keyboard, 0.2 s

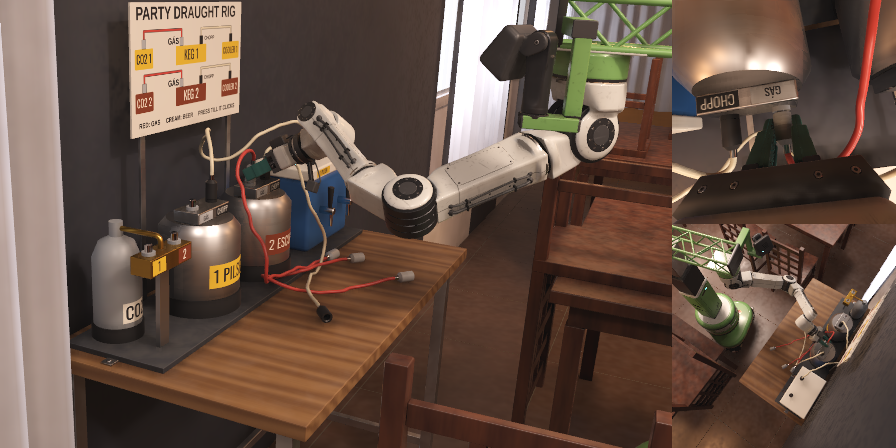R -165 434 1782, -80 51 33, -37 0 -93, 23. Camera 696, 2 29 96, 100 -6 0

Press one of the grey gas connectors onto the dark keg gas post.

> f4 x23
